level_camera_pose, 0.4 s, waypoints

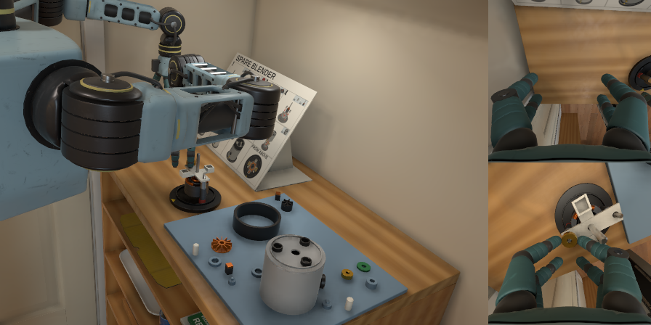R -99 481 975, 0 100 0, 6 0 -100, 22, tips 19 -19 131, 19 19 131, -19 18 131, -19 -19 131. L -171 417 1192, 0 100 -1, 52 -1 -85, 91, tips 18 53 131, 19 -54 131, -19 -53 131, -19 53 131. Base. Camera 577, 5 44 90, 99 -10 0
R475620494500600500506500400022t500500500i500500500m500500500r500500500 L457604548500600499552499415091t500500500i500500500m500500500r500500500 B500500500

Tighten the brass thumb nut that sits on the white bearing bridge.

R475620494500600499503499400005t500504499i500495500m500496499r500504500
